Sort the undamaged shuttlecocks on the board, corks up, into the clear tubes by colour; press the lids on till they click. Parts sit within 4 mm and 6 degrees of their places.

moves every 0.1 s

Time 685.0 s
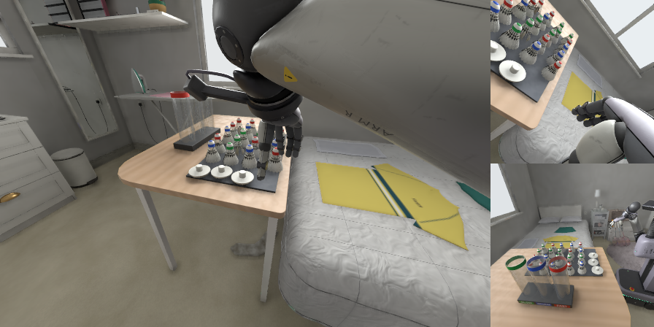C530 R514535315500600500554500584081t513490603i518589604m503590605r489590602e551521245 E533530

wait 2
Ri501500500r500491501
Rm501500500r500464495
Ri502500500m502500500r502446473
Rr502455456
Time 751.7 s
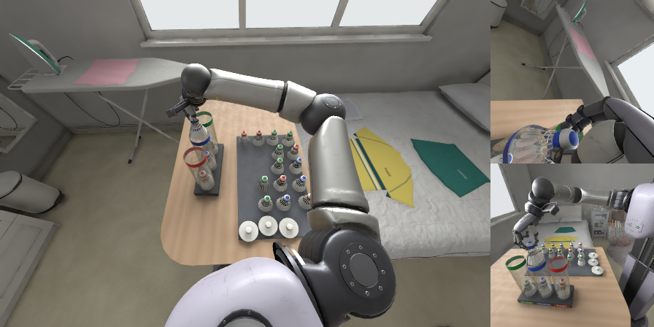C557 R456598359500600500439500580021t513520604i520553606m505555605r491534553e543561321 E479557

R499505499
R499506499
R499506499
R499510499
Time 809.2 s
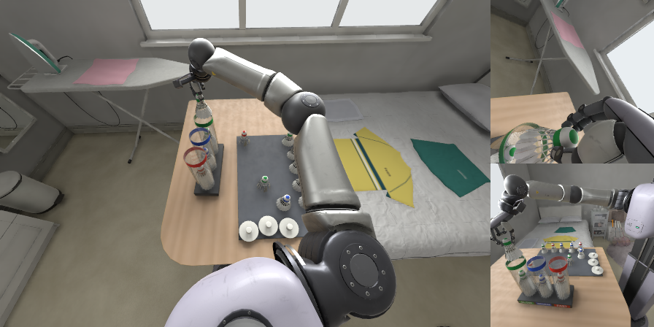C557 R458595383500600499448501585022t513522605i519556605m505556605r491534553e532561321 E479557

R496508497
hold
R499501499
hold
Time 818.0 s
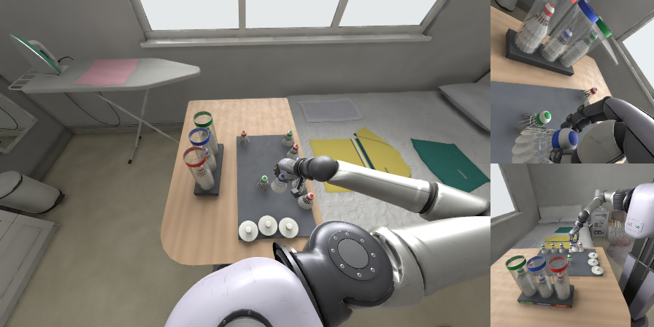C557 R534636326500600500439500579021t513519605i520553605m506553606r491534554e606569263 E479557

R456442532
R452445531
R449447531
R446449530
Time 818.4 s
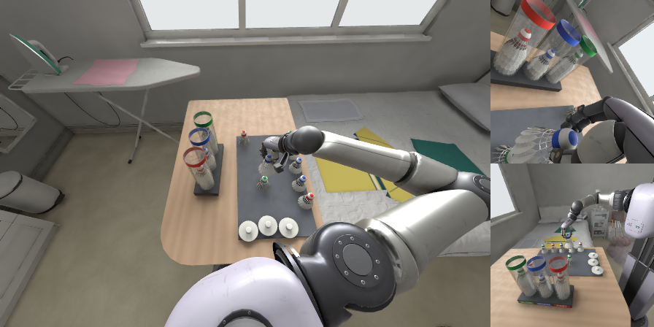C557 R520619336500600500439500579021t513519605i520553605m506553606r491534554e601571279 E479557

R444452530
R441454529
R439458528500501500500
R437461527
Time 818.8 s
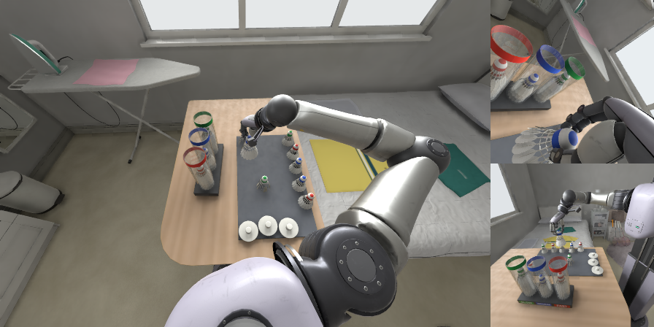C557 R502605345500600499439501579021t513519605i520553605m506553606r491534554e589569299 E479557

R434465526
R431468525e438486544
R429474523501500500500e432487539
R427480521e432489532
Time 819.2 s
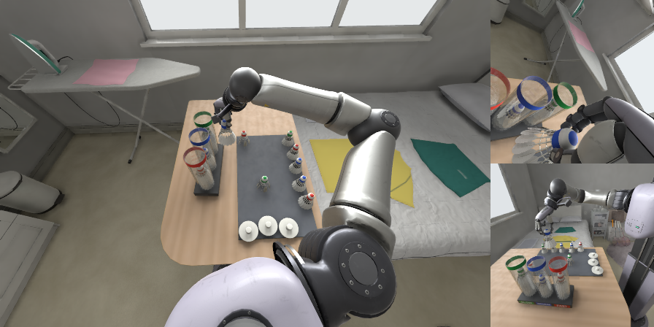C557 R481596353500600499439501580021t513519605i520553605m506553606r491534554e570565314 E479557

R428488518e430492526
R431495515
R442502511
R456506508
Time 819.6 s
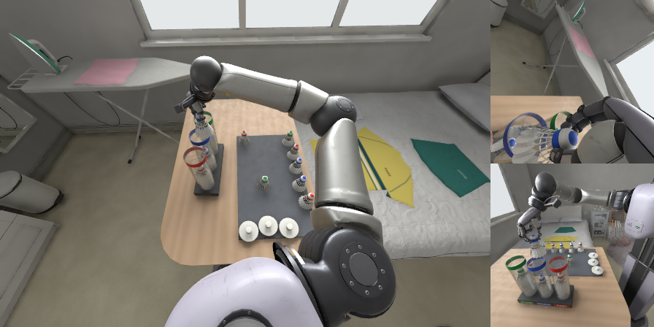C557 R461594358501600499439501580021t513519605i520553605m506553606r491534554e549562321 E479557

R474509504
R487510501
hold
R498504499
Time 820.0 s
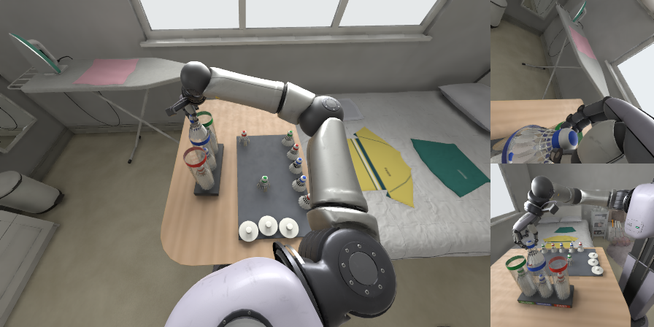C557 R456597359500600500440500580021t513519605i520553605m506553606r491534554e543563321 E479557

hold
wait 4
R500499498
R500498497
hold
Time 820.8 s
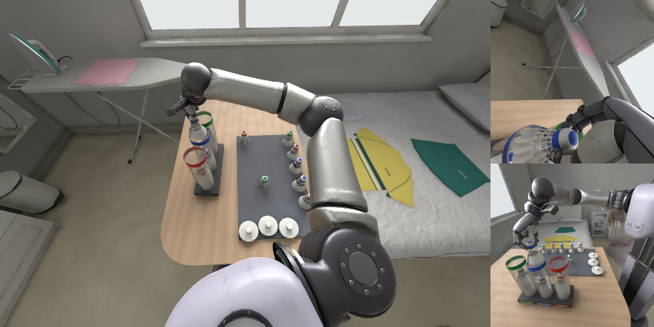C557 R456597359500600500439500580021t513519605i520553605m506553606r491534554e543563322 E479557

hold
R500499498
hold
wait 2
R499499501
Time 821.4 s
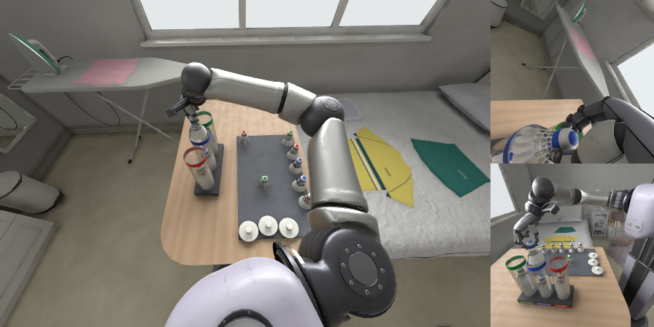C557 R456597359500600500439500580021t513519605i520553605m506553606r491534554e543563321 E479557

R499500503
R499501502
R499503501
R500504500
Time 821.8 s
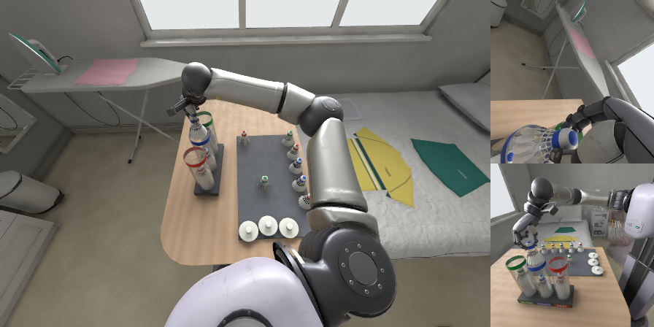C557 R456598360500600500439500580021t513519605i520553605m506553606r491534554e543563321 E479557

R500505499
R500506499
R499507498
R499510498
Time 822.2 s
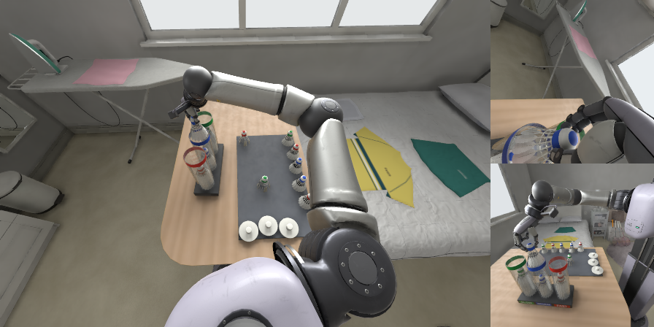C557 R456600360500600500439500580021t513519605i520553605m506553606r491534554e543564322 E479557

R499514498501500500500
R499525498502500499500
R499534497503500499500e501516501
R499538497e501520501
